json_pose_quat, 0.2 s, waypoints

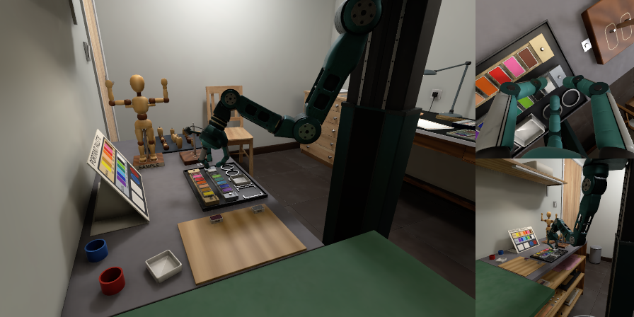R 408 -289 853, -6 -34 -94, -94 -31 17, 32, tips 0 -23 153, 21 12 152, -21 12 152. Base. Camera 795 501 1215, -50 -78 -37, -84 54 -1
{"arm": {"position": [0.408, -0.289, 0.853], "rotation": [0.156, 0.806, -0.567, 0.075], "gripper": 0.032, "thumb": [0.000, -0.023, 0.153], "index": [0.021, 0.012, 0.152], "middle": [-0.021, 0.012, 0.152]}, "base": [0.000, 0.000, 0.000]}

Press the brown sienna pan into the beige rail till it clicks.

{"arm": {"position": [0.422, -0.290, 0.861], "rotation": [0.109, 0.812, -0.571, 0.052], "gripper": 0.024, "thumb": [0.000, -0.017, 0.153], "index": [0.017, 0.010, 0.152], "middle": [-0.017, 0.010, 0.152]}}
